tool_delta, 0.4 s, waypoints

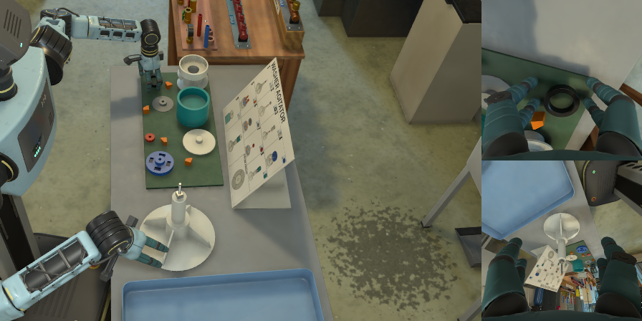R -105 1175 638, 16 91 39, -93 0 38, 112, tips 19 -66 131, 19 66 131, -19 66 131, -19 -66 131. L -156 1490 1489, 0 100 0, -39 0 92, 69, tips 19 43 131, 19 -43 131, -19 -43 131, -19 43 131. Base. Camera 1516, 9 79 61, 99 -12 0

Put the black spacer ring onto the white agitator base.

R499499501m500500500 L500500500500500499477t500488499i500514499m500514499r500486499 B500500500
